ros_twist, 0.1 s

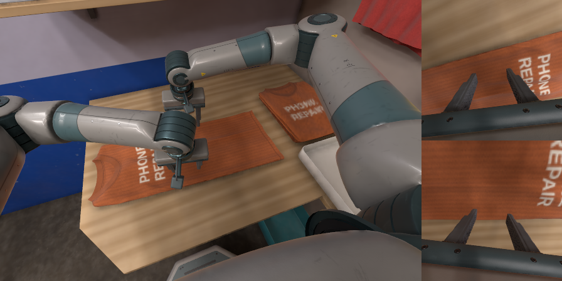R 612 -110 882, 17 -3 -99, 20 98 0, 68. L 434 -55 880, 26 -4 -96, 19 98 1, 68. Base. Head -20 52. Camera 127 -27 1404, 57 -21 -79, -34 -94 0

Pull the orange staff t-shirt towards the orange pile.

right_twist: {linear: {x: 0.000, y: 0.029, z: -0.074}, angular: {x: -0.01, y: -0.02, z: 0.27}}
right_gripper: {position: 0.068}
left_twist: {linear: {x: -0.002, y: -0.042, z: -0.078}, angular: {x: 0.01, y: -0.05, z: 0.21}}
left_gripper: {position: 0.069}
cmd_vel: {linear: {x: 0.000, y: 0.000}, angular: {z: 0.00}}
head: {pan: 0.00, tilt: 0.00}
